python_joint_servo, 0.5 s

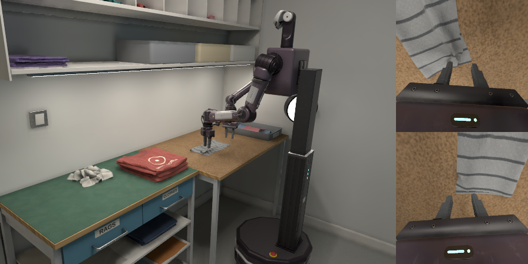R joints 65 20 -110 67 -55 -11 37, 473 -121 868, 0 0 -100, 98 19 0, 41. L joints 12 6 -9 71 -43 -78 -63, 480 170 868, 0 0 -100, -92 39 0, 41. Torso joints 942. Base. Camera -599 1765 1517, 57 -78 -28, -80 -60 3
right.servo_j([1.142, 0.347, -1.920, 1.165, -0.962, -0.191, 0.637])
right.gripper.move(0.041)
left.servo_j([0.205, 0.110, -0.154, 1.236, -0.755, -1.365, -1.100])
left.gripper.move(0.041)
torso.move(0.942)
base.move(0.000, 0.000, 0.000)

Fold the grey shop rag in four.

right.servo_j([1.170, 0.311, -1.952, 1.142, -0.963, -0.152, 0.500])
left.servo_j([0.120, 0.070, -0.163, 1.347, -0.650, -1.419, -0.941])
